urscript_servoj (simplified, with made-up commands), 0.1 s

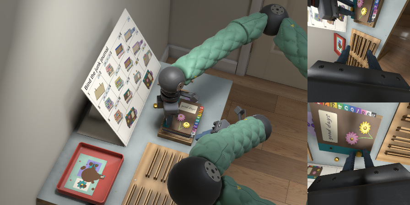R joints 98 35 -91 107 -83 91 39, 724 -57 59, 0 0 -100, -55 84 0, 26. L joints 137 23 -118 141 73 -78 38, 550 25 132, 70 12 -71, -70 -12 -71, 50. Torso joints 449. Base. Camera 276 971 1524, 28 -56 -78, -88 -48 3
right: servoj([1.7131, 0.6083, -1.5892, 1.8741, -1.4471, 1.5962, 0.6866])
right: rq_move(195)
left: servoj([2.3958, 0.3946, -2.0567, 2.4676, 1.2781, -1.3576, 0.6555])
left: rq_move(139)
set_torso([0.449])
set_base([0.000, 0.000, 0.0000])

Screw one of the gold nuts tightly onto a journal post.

right: servoj([1.6961, 0.6113, -1.5670, 1.8769, -1.4591, 1.6044, 0.1998])
